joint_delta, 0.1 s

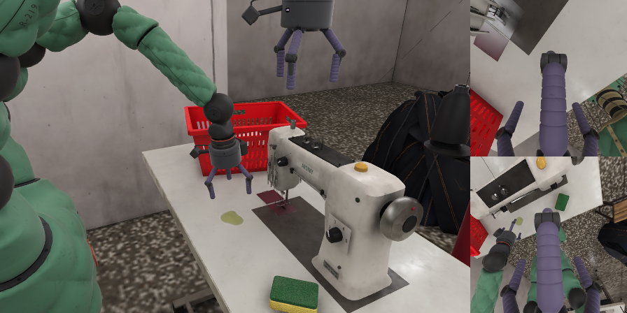R joints -1 16 12 62 -20 90 1, 553 -296 1201, 0 0 -100, 0 -100 0, 102. L joints -23 41 25 80 -33 40 19, 558 -43 852, 12 -1 -99, -48 -88 -5, 102. Torso joints 192. Camera 137 -730 1329, 49 77 -42, 84 -54 0

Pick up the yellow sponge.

R499500500500499500501500 L434527487486542515421500
